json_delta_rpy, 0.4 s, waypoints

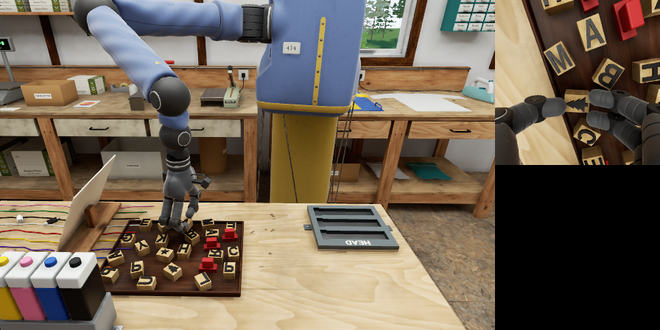R 730 -256 30, -1 -1 -100, 100 -8 -1, 26, tips 0 -26 159, 15 23 160, -15 23 160. Base. Camera 1360 93 554, -87 -23 -44, -25 97 0

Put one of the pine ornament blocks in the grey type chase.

{"arm": {"position": {"x": 0.0, "y": 0.0, "z": 30.0}, "rotation": {"roll": 0.3, "pitch": -0.4, "yaw": 0.0}, "grip": 0.08, "thumb": {"thumb_x": 0.0, "thumb_y": 5.4, "thumb_z": -2.6}, "index": {"index_x": 0.0, "index_y": -5.5, "index_z": -2.2}, "middle": {"middle_x": 0.0, "middle_y": -5.5, "middle_z": -2.2}}, "base": {"forward": 0.2, "left": 0.3, "turn_left": -0.1}}
